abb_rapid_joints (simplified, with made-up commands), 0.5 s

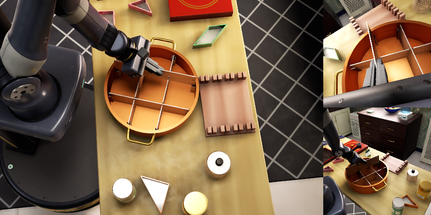R joints -42 36 129 -125 33 -18, 397 173 873, 69 2 -73, 3 -100 0, 2. Torso joints 495. Base. Camera 533 -312 2042, -8 30 -95, 97 24 0
MoveAbsJ [-42.5,36.1,128.9,-124.8,33.3,-18.1], v10, fine, tool0;
g_MoveTo 1.5;
Set_torso [495.4];
Set_base [0.0,0.0,0.0];

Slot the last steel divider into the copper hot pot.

MoveAbsJ [-42.4,47.3,127.4,-135.0,39.5,-5.5], v100, fine, tool0;
g_MoveTo 0.0;
Set_base [0.0,0.1,0.0];
